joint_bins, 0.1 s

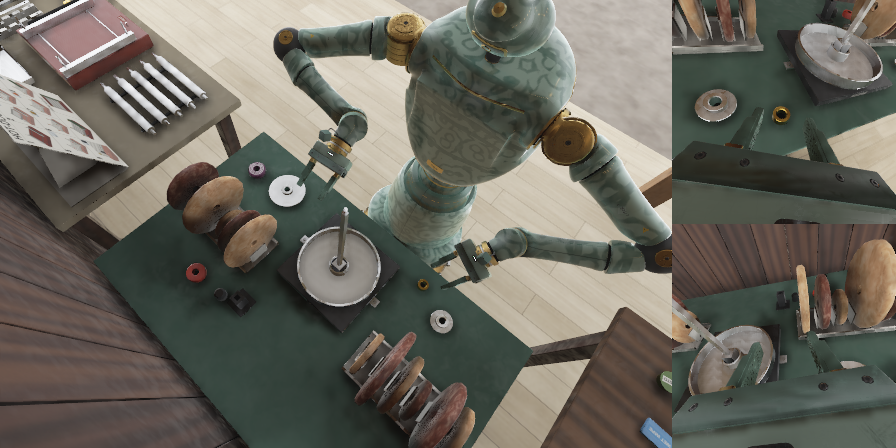R joints 93 55 -106 140 29 -93 -57, 526 -183 175, 90 10 -43, 12 -99 2, 62. L joints 51 78 -84 138 -2 -43 -90, 430 226 61, 72 -40 -57, -47 -88 1, 56. Torso joints 219. Base. Camera 867 192 1018, -33 -27 -90, -68 73 3

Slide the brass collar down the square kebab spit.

125 146 120 125 108 157 117 143 128 128 128 128 128 128 128 129 128 128 128 128
